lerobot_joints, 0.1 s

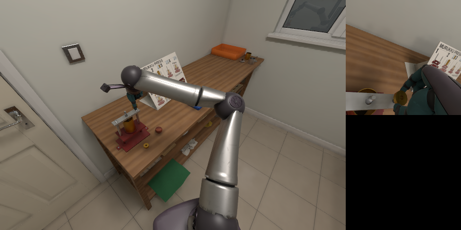R joints 30 60 102 86 -91 81 56, 592 182 214, 0 0 -100, 100 10 0, 14, tips 15 26 124, 15 65 126, 7 45 62, -10 42 56, -22 42 51. Torso joints 619. Base. Camera 23 132 650, 70 -19 -68, -26 -97 0
{"j1.pos": 29.7, "j2.pos": 60.0, "j3.pos": 101.8, "j4.pos": 86.4, "j5.pos": -91.0, "j6.pos": 81.3, "j7.pos": 56.5, "grip.pos": 14, "thumb_x.pos": 15.2, "thumb_y.pos": 26.4, "thumb_z.pos": 124.2, "index_x.pos": 14.9, "index_y.pos": 65.0, "index_z.pos": 125.8, "middle_x.pos": 6.6, "middle_y.pos": 44.9, "middle_z.pos": 62.4, "ring_x.pos": -10.4, "ring_y.pos": 42.3, "ring_z.pos": 56.2, "little_x.pos": -22.0, "little_y.pos": 41.6, "little_z.pos": 51.2, "t1.pos": 618.6, "forward.pos": 0.0, "left.pos": 0.0, "turn_left.pos": 0.0}

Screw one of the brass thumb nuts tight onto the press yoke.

{"j1.pos": 29.7, "j2.pos": 60.0, "j3.pos": 101.9, "j4.pos": 86.4, "j5.pos": -91.0, "j6.pos": 81.3, "j7.pos": 56.5, "grip.pos": 0, "thumb_x.pos": 15.3, "thumb_y.pos": 41.4, "thumb_z.pos": 120.2, "index_x.pos": 17.4, "index_y.pos": 49.4, "index_z.pos": 121.2, "middle_x.pos": 6.5, "middle_y.pos": 45.0, "middle_z.pos": 63.2, "ring_x.pos": -10.6, "ring_y.pos": 42.4, "ring_z.pos": 56.0, "little_x.pos": -21.6, "little_y.pos": 41.6, "little_z.pos": 51.1, "t1.pos": 618.6, "forward.pos": 0.2, "left.pos": 0.0, "turn_left.pos": 0.0}
